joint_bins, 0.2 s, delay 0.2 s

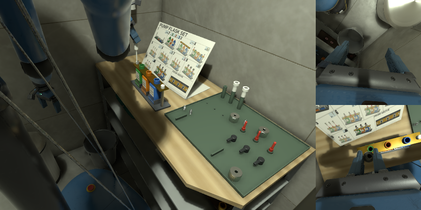R joints -54 37 79 -29 -107 -113, 504 182 986, 44 -20 -88, -41 -91 0, 26. L joints 78 -3 71 0 -68 -60, 144 510 606, 0 0 -100, -30 95 0, 94. Torso joints 682. Base. Camera -111 -480 1290, 61 51 -61, 66 -75 2

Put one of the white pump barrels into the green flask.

134 129 124 132 133 125 40 128 128 128 128 128 128 255 128 128 128 128
